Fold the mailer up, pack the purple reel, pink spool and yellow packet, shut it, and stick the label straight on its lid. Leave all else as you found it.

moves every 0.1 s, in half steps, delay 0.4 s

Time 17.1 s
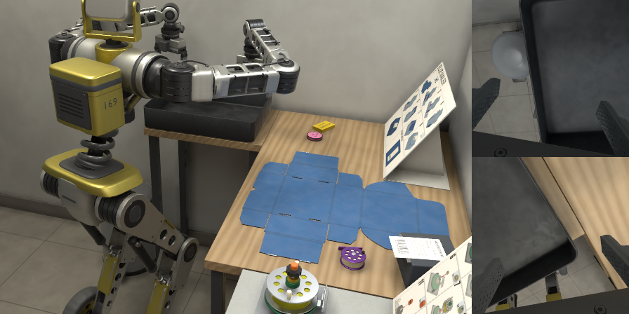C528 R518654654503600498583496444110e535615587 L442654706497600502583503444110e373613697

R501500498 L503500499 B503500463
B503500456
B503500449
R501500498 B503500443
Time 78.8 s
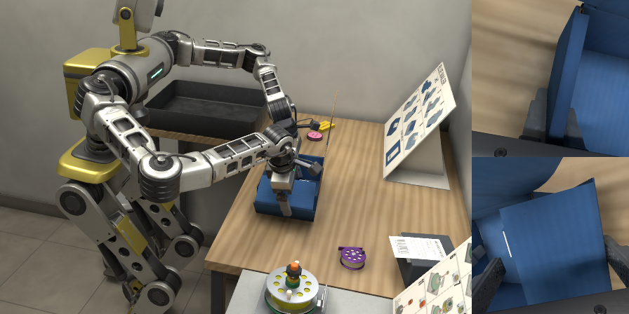C528 R540675528526590535477541412108e465630470 L552690578533594492476501403010e519622650

R500502496487502494500
R498502492484504495483
R498514492476504492500
R499528497469504493500
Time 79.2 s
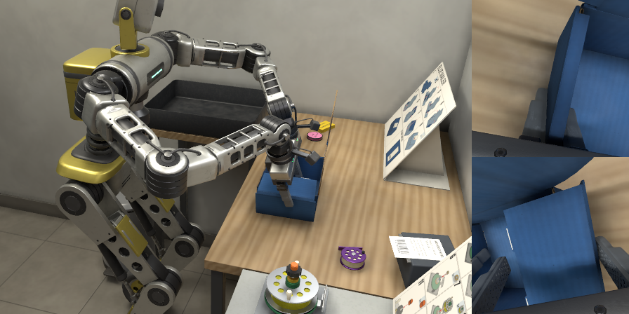C528 R541674532531591528477535409083e467629472 L552690578533594492476500403010e519623651

R503540499465502500500
R501544498465500507500e538494538
R500542493469500509500
R499536490472500507497
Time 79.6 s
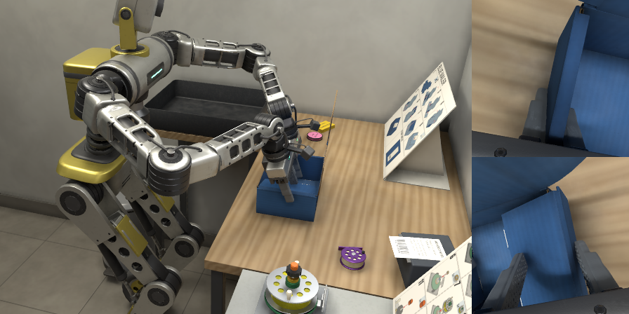C528 R541676531536592513476522405055e469628473 L552690578533594492476501403010e519623651

R499528490477500507500
R497520489482500506492
R499512490489500503500
R500508493497500501500
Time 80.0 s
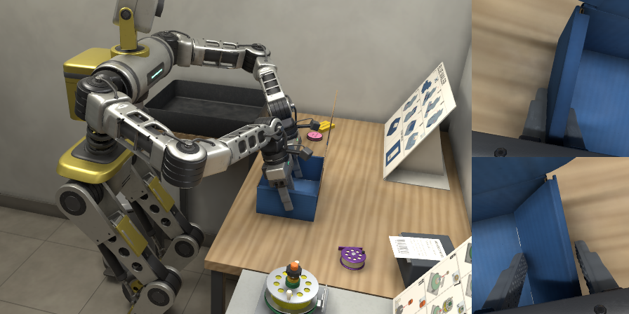C528 R541684530533594492476500403055e476628480 L552690578533594492476501403010e519623650

R499504494506500499500
R500502493511500497480
R500502493517500496500
R499504497519500495490
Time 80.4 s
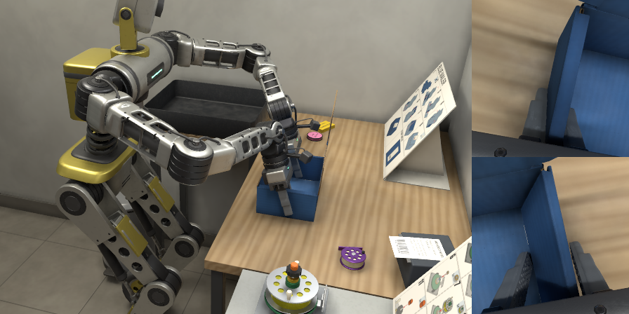C528 R540688528530593479476486404044e479628484 L552690578533594492476501403010e519623650

R499504497513500498475
R499508497504500500500
R501518498
R501530498
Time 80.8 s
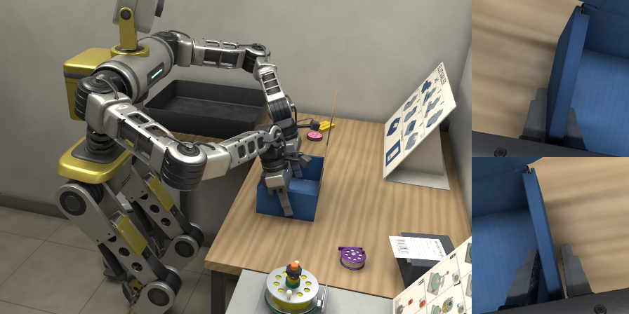C528 R540688527532594486476494403024e475629480 L552690578533594492476500403010e519623651

R501538498
R501544498500500500506
hold
R500542500502500501509
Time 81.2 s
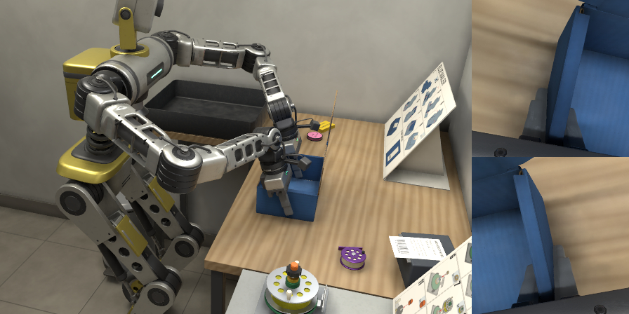C528 R540689527533594491476500403008e473630478 L552690578533594492476500403010e519623650

R498540499
R501534498
R501534498498500499500
R501534498498500499510
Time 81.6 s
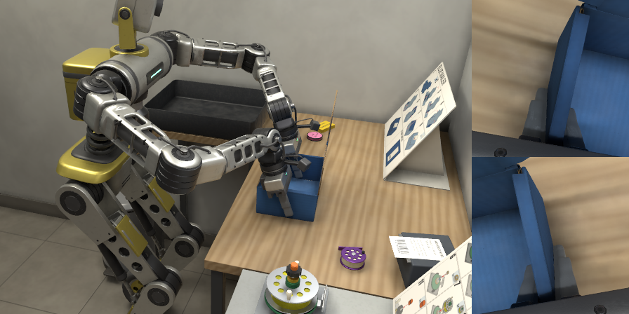C528 R540690527534594491476500403009e473631479 L552690578533594492476500403010e519623650

R501534498498500499505
hold
R502534497
hold
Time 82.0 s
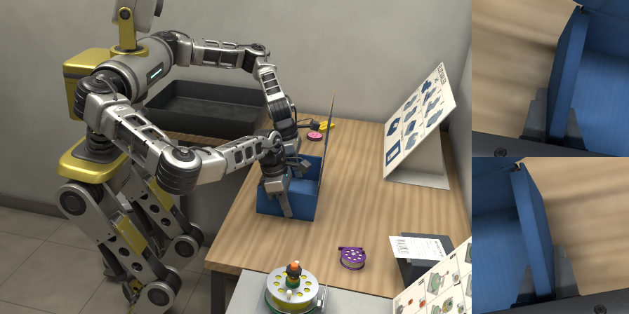C528 R540691527533594492476500403020e473631479 L552690578533594492476500403010e519623650

hold
R500508496497502498515 L499498502500500500521
R499482497497502498519 L499480502500500500525
R503452499e501472491 L501452503
R502434501499500494500 L500434500
R500456500 L500456500
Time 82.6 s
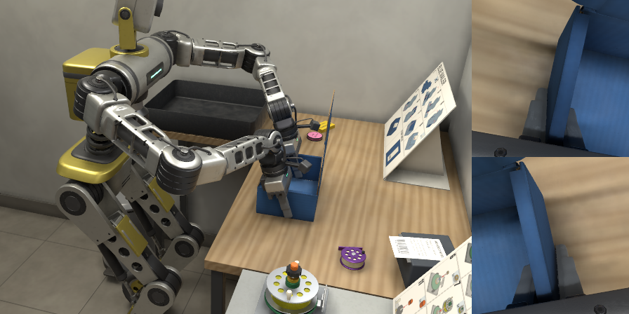C528 R540691527532594493476501403014e473631479 L552690578533594492476500403010e519623650

hold
hold
hold
hold
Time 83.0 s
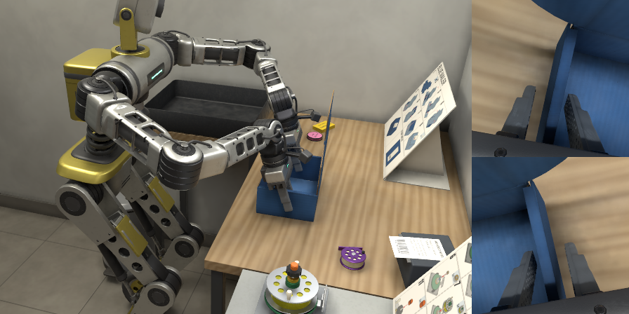C528 R540682527533594492475500403033e474627478 L552681578533594492476500403035e519619652

hold
hold
R499502502
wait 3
R476462504501500506500 L480466506501500506500
R454424502503500511510 L460432515503500511503e497460520
R448418477504500517500 L462422535504500517500
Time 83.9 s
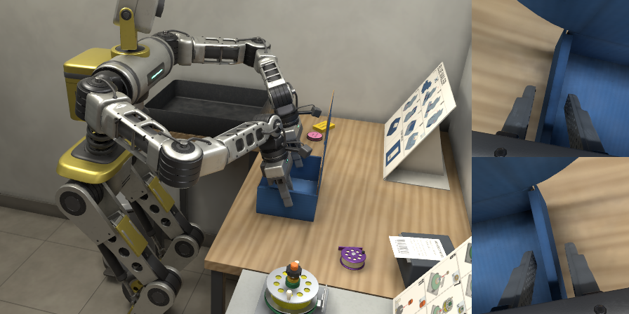C528 R540680527533594491475500403033e474626477 L552680578533594492476500403035e519618652

R455438447505498519526 L477432552502500523500
R477464420502496508500 L500448557491502525495
R495486401499494494527 L520458552483504524487
R507498394497494486500 L530468547477504521500
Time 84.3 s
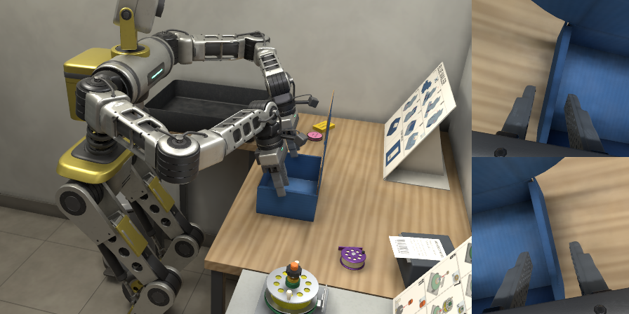C528 R533670527528596493475500403043e473622476 L547670580528596493476500403038e519614654

R517504396497494482513e434494459 L534472540472502518492
R541506408496492483500e458498476 L535472538471502517500
R564506420496492488500e495502497 L535472538471502517493
R583508438499492494500 L536472536471502517500e489506521
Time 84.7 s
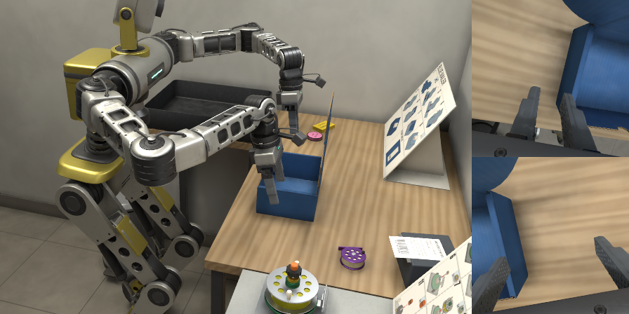C528 R529663511525597494478500402097e462618466 L547660591513598487475490404025e515610665

R593508452499490497500 L535472535472504515491
R598508459498490499500 L535470535472504515500
R598512464500492500500 L531476533474502515500
R593518475500492500500 L521484520485500509500
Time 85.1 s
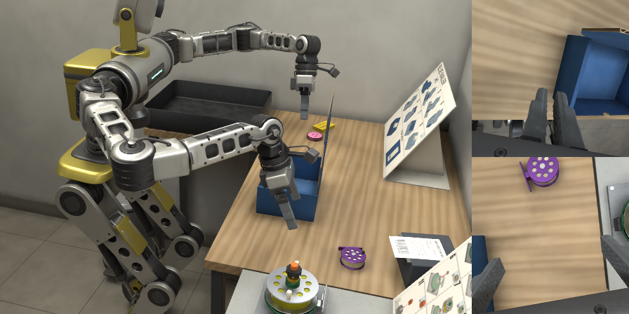C528 R540665488537593494484500401110e454618461 L556653600498593463477463410009e510612674

R584530486498492499500 L506494506
R562546506 L500500500500500500500
R538560530
R519546530
